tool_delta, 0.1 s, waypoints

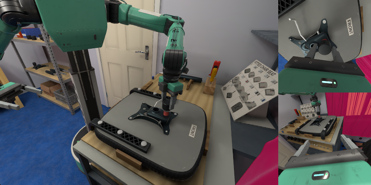R -487 294 455, 96 26 -7, -8 1 -100, 110. L 129 341 476, 0 100 0, 42 0 -91, 52. Base. Camera 523, -1 51 86, 100 1 0

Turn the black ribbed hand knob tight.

R500500501501500500500 L499501501500500446500 B500500500
